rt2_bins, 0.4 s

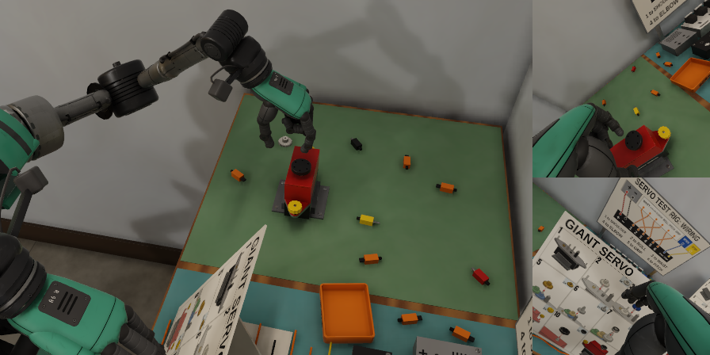R 486 -104 1053, 0 0 -100, 100 0 0, 96, tips 15 -12 123, 21 106 124, 4 106 125, -13 107 122, -28 104 102. L 593 366 960, 0 0 -100, -100 -1 0, 29, tips 15 -16 124, 15 -77 125, 7 -43 74, -10 -40 66, -21 -39 59. Base. Camera 727 -358 1645, -16 67 -72, 98 22 -1

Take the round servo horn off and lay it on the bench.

0 128 128 128 128 128 128 0 128 128 128 128 128 128 128 128 128 128 128 128 128 128 128 129 128 118 128 128 128 179 128 128 128 128 128 128 128 128 128 128 128 128 128 128 128 128 128 128
